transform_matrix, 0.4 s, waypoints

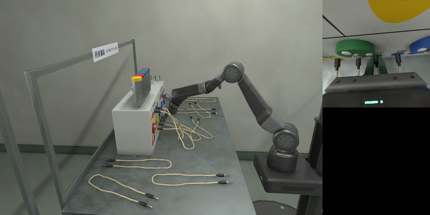R 744 -267 69, 58 -1 -81, 0 -100 1, 13. Base. Camera 547 1106 686, 14 -92 -36, -99 -13 -5
matrix: 0.815 -0.002 0.580 0.744 0.002 -1.000 -0.006 -0.267 0.580 0.005 -0.815 0.069; gripper: 0.013
base: 0.000 0.000 0.000

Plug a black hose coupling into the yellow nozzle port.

matrix: 0.817 -0.001 0.577 0.741 0.002 -1.000 -0.006 -0.268 0.577 0.006 -0.817 0.070; gripper: 0.030
base: 0.000 0.000 -0.001
